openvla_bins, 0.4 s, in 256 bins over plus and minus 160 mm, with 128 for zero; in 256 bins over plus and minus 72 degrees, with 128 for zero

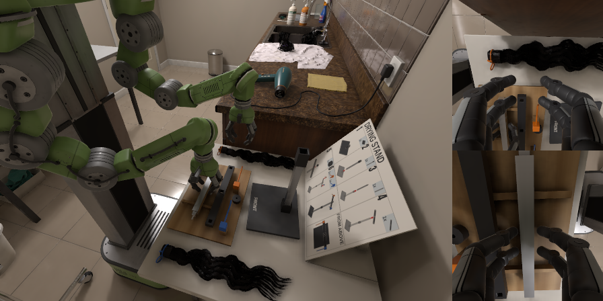R -74 135 782, -1 76 65, -96 -19 21, 28, tips 18 -22 147, 18 22 147, -18 23 146, -18 -22 147. L 59 -49 858, 0 76 65, 96 19 -21, 36, tips 18 26 147, 18 -26 147, -18 -26 147, -18 26 147. Base. Camera 650, 0 -76 -65

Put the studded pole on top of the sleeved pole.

128 128 128 128 128 128 23 128 133 129 128 123 128 128 123 128 128 133 128 128 128 128 128 128 128 74 128 128 128 128 128 128 128 128 128 128 128 128 128 128 128
